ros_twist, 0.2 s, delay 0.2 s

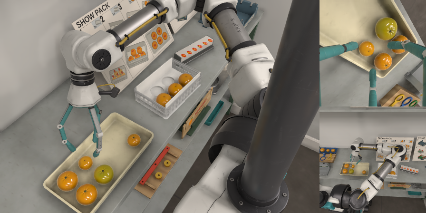R 442 7 932, -19 33 -93, -30 88 37, 66, tips 0 -40 200, 34 20 200, -34 20 200. Base. Camera 15 230 1628, 39 -52 -76, -79 -61 1

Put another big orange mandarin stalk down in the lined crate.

twist: {linear: {x: 0.007, y: 0.072, z: -0.001}, angular: {x: 0.08, y: -0.01, z: 0.16}}
gripper: {position: 0.066}
thumb: {thumb_x: 0.000, thumb_y: 0.000, thumb_z: 0.000}
index: {index_x: 0.000, index_y: 0.000, index_z: 0.000}
middle: {middle_x: 0.000, middle_y: 0.000, middle_z: 0.000}
cmd_vel: {linear: {x: 0.000, y: 0.000}, angular: {z: 0.00}}
